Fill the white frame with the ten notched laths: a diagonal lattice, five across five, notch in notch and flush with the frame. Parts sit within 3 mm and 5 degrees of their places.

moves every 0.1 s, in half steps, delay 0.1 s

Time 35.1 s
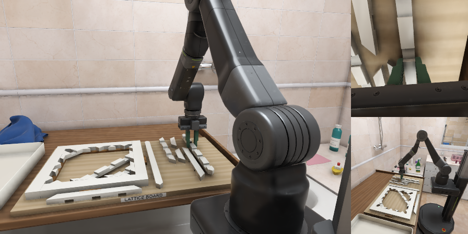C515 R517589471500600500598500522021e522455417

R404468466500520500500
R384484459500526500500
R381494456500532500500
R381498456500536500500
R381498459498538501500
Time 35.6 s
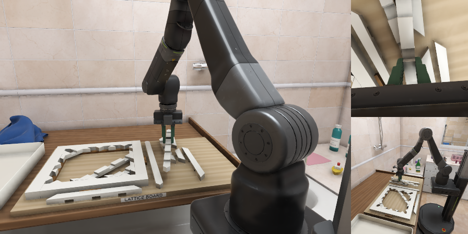C515 R487584460501600501600499495021e507453406

R381498459500540503500
R381500459500540503500
R382500458498536501500
R386500460500532500500
R400500464501528502500
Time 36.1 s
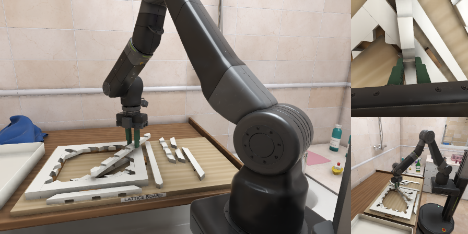C515 R454585449501600500592499460021e491458398

R420502469500520503500
R440504479500512503500
R456506484498508501500
R473508488500506500500
R485512494
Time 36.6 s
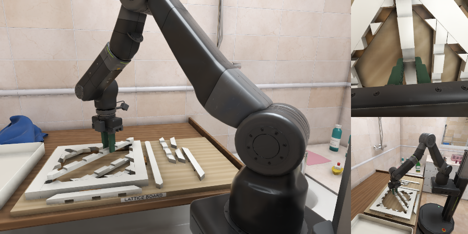C515 R437586443501600500586500449021e483463394

R495508497
hold
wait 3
R503498500
R504498502
hold
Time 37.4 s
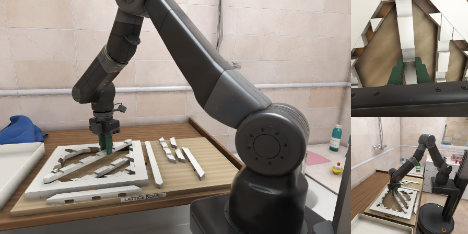C515 R437588443500600500586500448021e482464395

hold
hold
R500502497498502501500
R498508497
R500508497
R505504496
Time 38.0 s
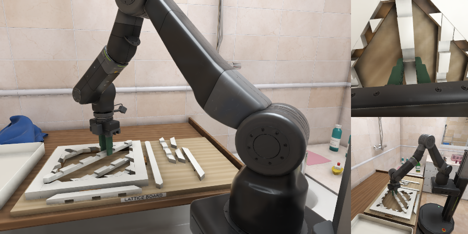C515 R436589443500600500585500448021e481465395

R507502499
R507504502
R504506502
R501506502
R500506500
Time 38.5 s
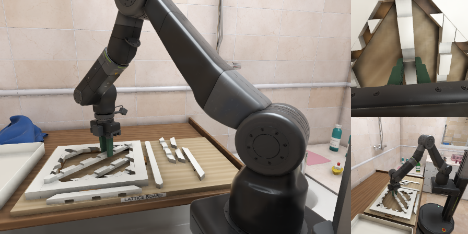C515 R437591444500600499585500448021e481466396

R500510497
R502510496
R503506498
R502502499
hold
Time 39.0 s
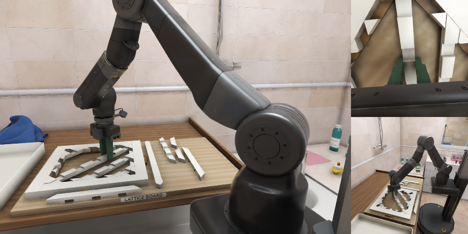C515 R437593443500600500585500448021e479467396

hold
hold
R502500499498500501510
hold
hold
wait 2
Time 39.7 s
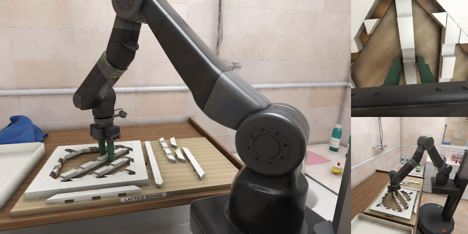C515 R436593443500600500585500448031e479467396

hold
R507482502501498502500
R514458504501496502500
R541450519500486500500
R579462542500470500500
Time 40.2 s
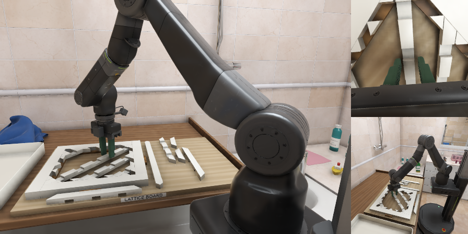C515 R439588445499600500587501450031e484462396

R606478556500458500500
R614490560500448500500
R614496560502444499500
R612498561502444499500
R606502556502450499500
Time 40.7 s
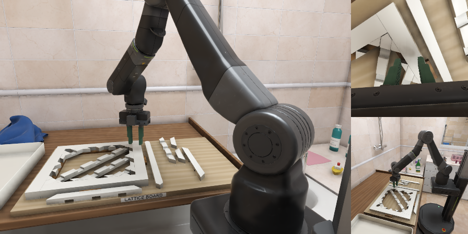C515 R468584461499600500600501494031e500457406

R591504548500460500500
R573506537500472500500
R552508527502482499500
R535512518502488499500
R520516509
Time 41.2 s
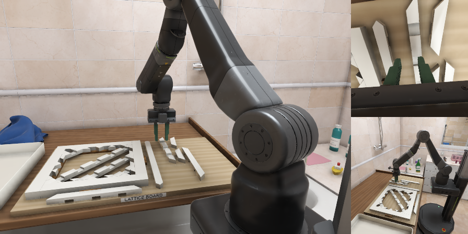C515 R488586472499600500597501523031e508458414

R510514503500498500500
hold
hold
R502498499502500499500
hold
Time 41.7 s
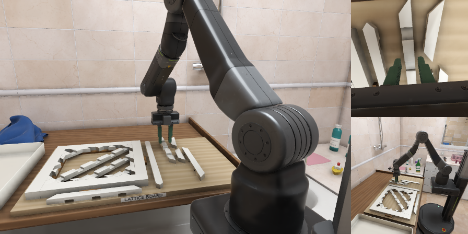C515 R490588473499600500597501525031e508459415

hold
R499512498
R499524498
R500528500
R502524499
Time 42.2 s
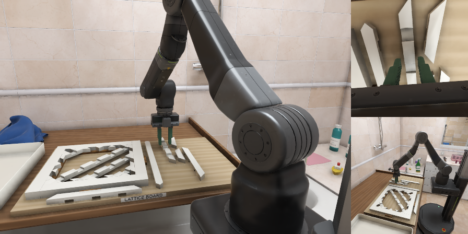C515 R489592473500600500597500525031e506462417

R502516499
hold
R502500499
R502500499500500500469
hold
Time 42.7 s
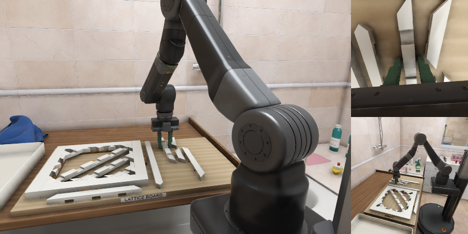C515 R490595473500600500597500525031e506463418

hold
hold
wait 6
R500498497
hold
hold
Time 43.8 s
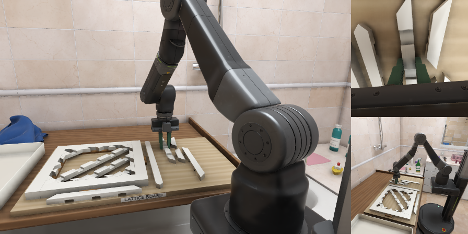C515 R489595473500600500597500525021e506463418

hold
R500472497
R493450495500502500500
R458450482500510500500
R420464469500520500500
R398480461500530500500
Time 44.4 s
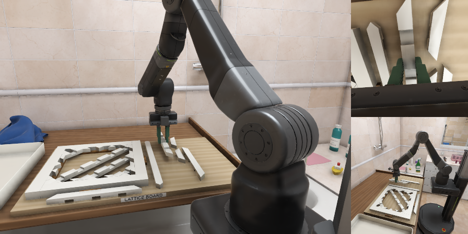C515 R483586470500600500598500520021e504459411

R392490460500536500500
R392496458498538501500
R392498458500540503500
R394500459498542501500
R394498459500542500500
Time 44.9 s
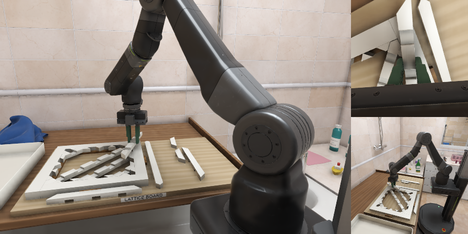C515 R452585459500600500599500484021e489463403

R396498460501540502500
R401498461500534503500
R418502468498526501500
R435502475500520500500
R451504480501514502500
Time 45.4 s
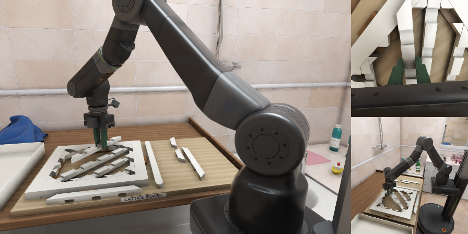C515 R426585449501600500588499453021e476470397

R465506485500508503500
R477508490498504501500
R488510494500502500500
hold
R502500499
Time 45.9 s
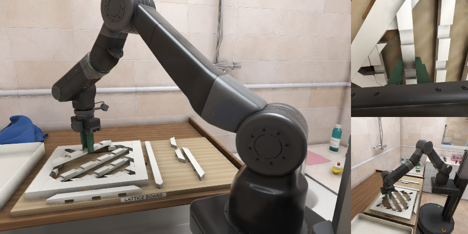C515 R418588446500600500585500448021e473474395

hold
hold
R502504499
R502510499
R502508499
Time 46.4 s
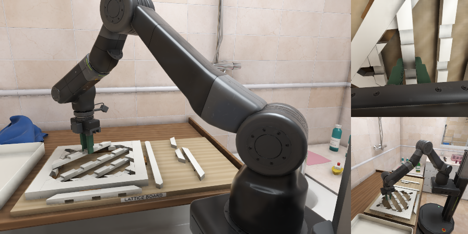C515 R418589446500600500585500448021e472475396

R503504498
R506502498
R506502501
R505504503502500499500
R502506503
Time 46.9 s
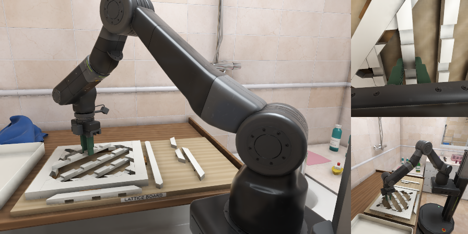C515 R418590447500600500585500447021e472475396

R502508499
R502510496
R503510498
R502506499
R502502499
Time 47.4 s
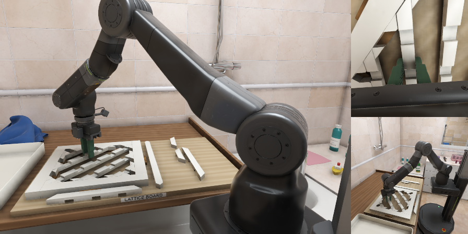C515 R418593446500600500585500447021e471477397

hold
hold
R502500499500500500510
R502500499500500500507
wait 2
R503484498
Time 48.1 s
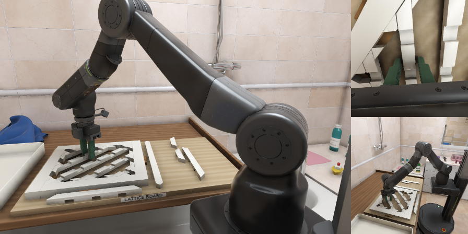C515 R418594446500600500585500448031e471477397

R505460493498502501500
R511450469497510502500
R520458428495522504500
R526472398494532505500
R529484385492540506500
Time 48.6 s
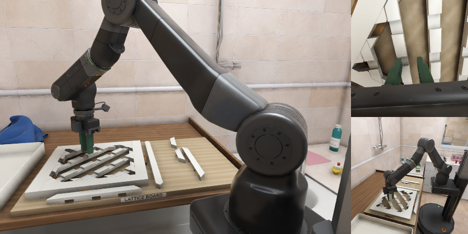C515 R421584436498600498578500438028e477465388

R529494385492546509500
R529498385492548512500
R530498387493546511500
R528498391493544511500
R525500403495536509500
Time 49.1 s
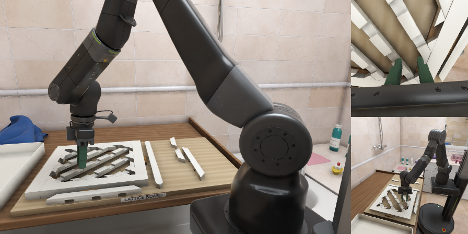C515 R428583404486599494544501410028e485452372

R521502420495526507500
R516504439497518505500
R512504454500512503500
R511508469498508501500
R506512482498504501500
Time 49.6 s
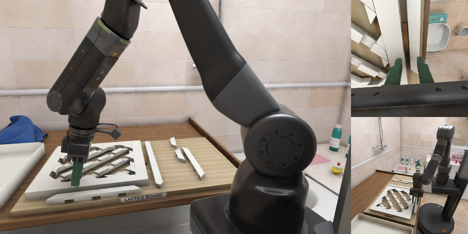C515 R433585385480598496525501403028e488448363

R504512492
hold
hold
hold
hold
R536504510502502493500
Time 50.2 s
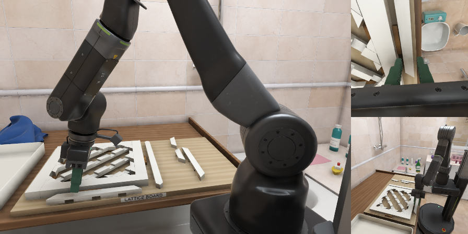C515 R433587384480598495524500403028e487449363

R568508518503502488500
R576506519503500485500
R569506517503500485500
R558506512503500485500
R544506511503500485500
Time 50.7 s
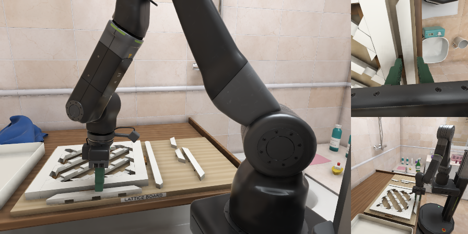C515 R451589388493600498523500403028e489447365

R526510507503500488500
R511518501503500490500
R503524500
R503524500
R503516500
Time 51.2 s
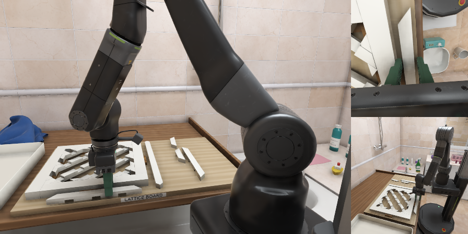C515 R454594389500600500523500403028e485451366

R502506499
hold
R500500500500500500472
hold
hold
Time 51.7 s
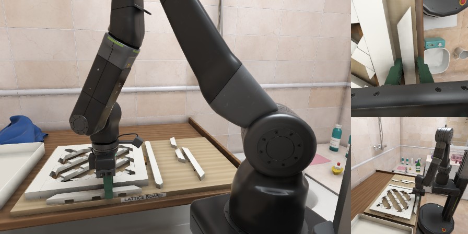C515 R454595389500600500523500403022e484452366

hold
hold
hold
R501470502501496502500
R497446505501490502500
R479450519500468500500
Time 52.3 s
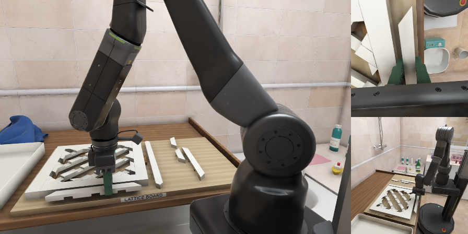C515 R454589390500600500527500404021e489448365

R458470534499444498500
R453486537500434500500
R457492536500432500500
R463494534500430500500
R465498530501430502500
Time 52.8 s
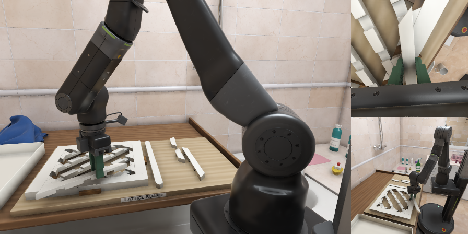C515 R442585399501600500577499437021e486450369

R467498529501432502500
R468498528500432500500
R468498528500432500500
R467498526500432500500
R466498527498432501500
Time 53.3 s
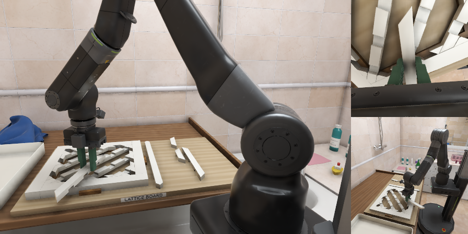C515 R432585407500600500600500498021e482455373

R467498529500432503500
R467500529501432502500
R465500530501430502500
R462500533500430500500
R459500535500434500500
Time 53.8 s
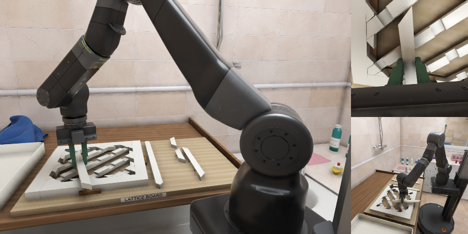C515 R421585416500600500580500560021e476461378

R462504533500444500500
R467506526501456502500
R478508517501472502500
R490512510500484500500
hold
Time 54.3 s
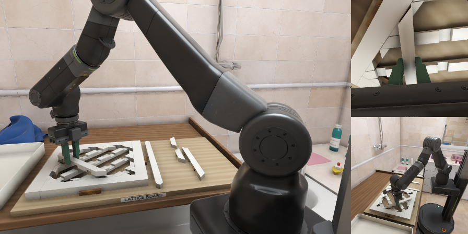C515 R413587422500600500553500585021e471468382

R500502500
R502498499501500502500
hold
hold
R503502498
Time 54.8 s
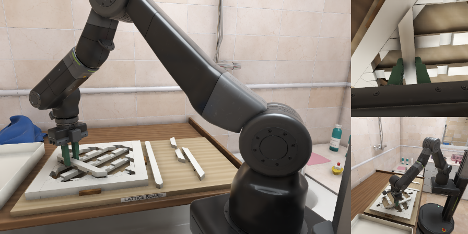C515 R413588423499600500552500585021e471468382

R505508496
R504508499
R504504502
R502502503500500500500
R500502503
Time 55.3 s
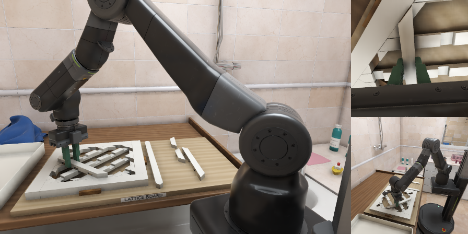C515 R414590423500600499552500585021e470469383

R498504501
R500504497
R502506496
R503510498
R503510498
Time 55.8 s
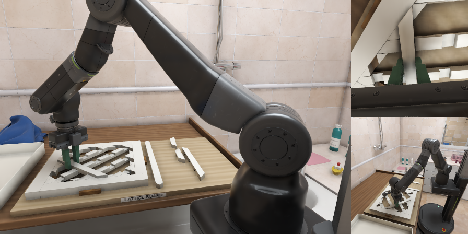C515 R413592423500600500552500585021e469471383

R503508498
hold
hold
R502498499500500500500
hold
R502498499500500500511
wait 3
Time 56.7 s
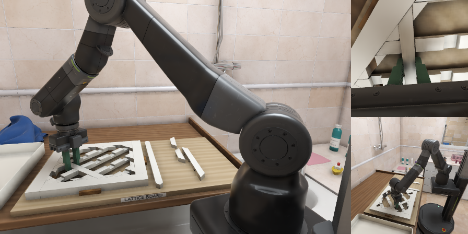C515 R413593423500600500552500585021e469471383

hold
hold
R504494499
R510472500500502500500
R523450497499506498500
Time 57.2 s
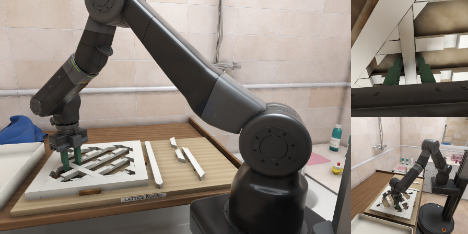C515 R414591423500600500552500585032e470469383

R564452490498516497500
R606466485495528494500
R624480483494536492500
R628492481493540491500
R629498479491544492500
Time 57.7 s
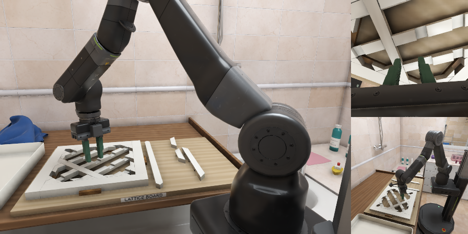C515 R441583419505600495574500568032e485455382

R628498481489546493500
R628498481489546493500
R623500482489542493500
R609502483491534495500
R588502486495524497500
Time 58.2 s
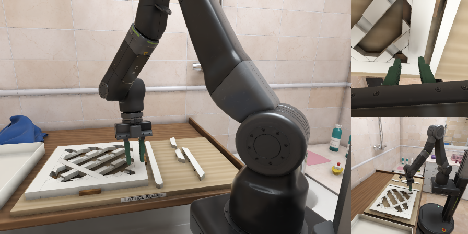C515 R474583414505598483594501533032e500446385

R565504489496516498500
R548506493496510498500
R532512495499506498500
R518514496
R509510498
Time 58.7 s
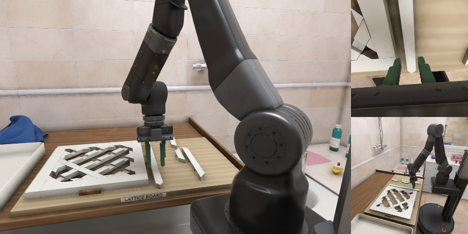C515 R486586412505598480597500524032e504445387

hold
hold
hold
R490502533506502501500
R482506568512502503500
R481508576515500503500
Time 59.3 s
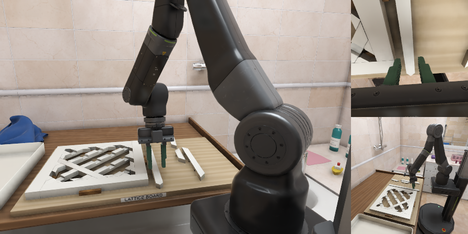C515 R485587417504598483597500523032e503447390

R485508568515500503500
R488506556515500503500
R492504542517500505500
R497510522514500504500
R501516507510500503500
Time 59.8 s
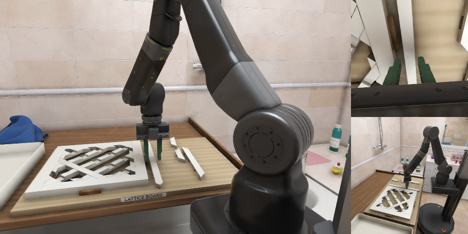C515 R481589433501600497597500523032e501450395

R500522500
R502524499
R502518499
hold
R502500499
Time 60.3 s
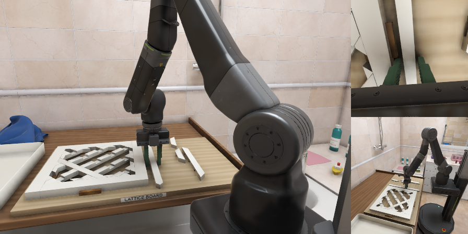C515 R481595434500600500597500523032e498453397

R502500499500500500468
hold
hold
hold
hold
